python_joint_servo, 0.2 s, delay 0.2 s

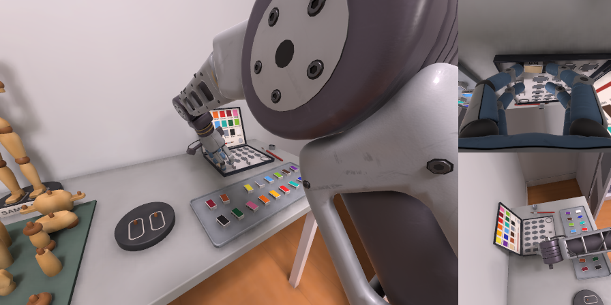R joints -48 31 75 -29 70 6, 798 408 32, 40 -23 -89, 61 79 7, 36, tips 18 -26 147, 18 26 146, -18 26 147, -18 -26 147. Torso joints 26. Base. Head 18 24. Camera 300 219 303, 87 29 -40, 31 -95 0
arm.servo_j([-0.841, 0.537, 1.313, -0.499, 1.224, 0.099])
arm.gripper.move(0.036)
arm.move_thumb(0.018, -0.026, 0.147)
arm.move_index(0.018, 0.026, 0.146)
arm.move_middle(-0.018, 0.026, 0.147)
arm.move_ring(-0.018, -0.026, 0.147)
torso.move(0.026)
base.move(0.000, 0.000, 0.000)
head.move(0.318, 0.413)

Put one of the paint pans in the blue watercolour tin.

arm.servo_j([-0.842, 0.537, 1.316, -0.501, 1.221, 0.101])
arm.gripper.move(0.023)
arm.move_thumb(0.018, -0.019, 0.146)
arm.move_index(0.018, 0.019, 0.145)
arm.move_middle(-0.018, 0.018, 0.146)
arm.move_ring(-0.018, -0.017, 0.145)
